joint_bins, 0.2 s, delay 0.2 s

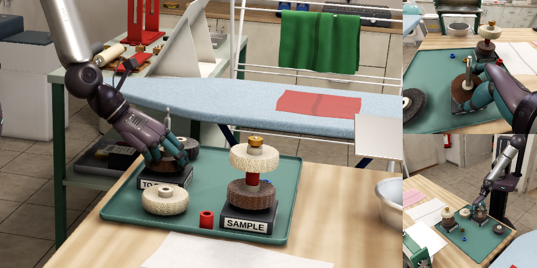R joints -45 40 -45 133 -15 -31 90, 504 27 72, 38 39 -84, 72 -69 0, 83, tips 15 -2 125, 24 95 125, 6 97 125, -10 43 56, -22 41 50. Torso joints 653. Camera 436 -1295 587, 10 94 -33, 99 -9 5

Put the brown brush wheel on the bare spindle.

128 126 127 128 127 129 127 234 128 120 128 128 134 128 128 134 128 128 128 128 128 128 128 128
